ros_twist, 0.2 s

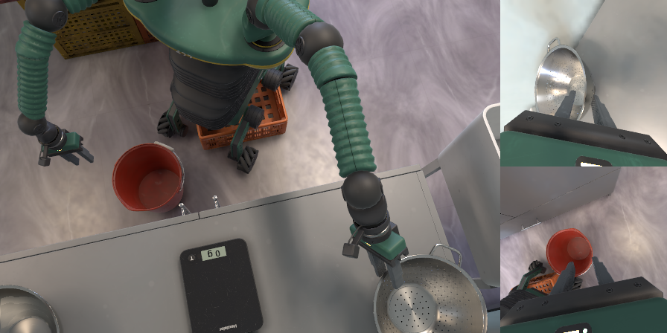R 595 -221 546, 3 19 -98, 53 -83 -14, 40. L 573 726 914, 37 57 -73, -27 -69 -68, 37. Camera 718 469 1857, -25 -13 -96, -43 90 -1

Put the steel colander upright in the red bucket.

right_twist: {linear: {x: 0.000, y: 0.000, z: 0.000}, angular: {x: 0.00, y: 0.00, z: 0.00}}
right_gripper: {position: 0.040}
left_twist: {linear: {x: 0.016, y: 0.024, z: -0.031}, angular: {x: 0.00, y: -0.01, z: 0.02}}
left_gripper: {position: 0.037}
